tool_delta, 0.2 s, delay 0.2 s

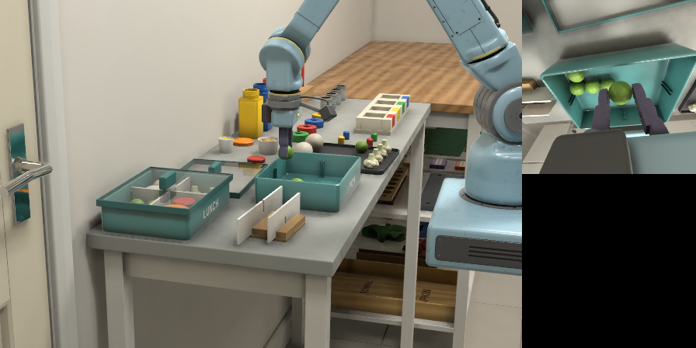R 48 430 1667, 0 100 0, 23 0 97, 30. Base. Camera 516, 0 28 96, 100 0 0

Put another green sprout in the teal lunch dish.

R508467500501500509499
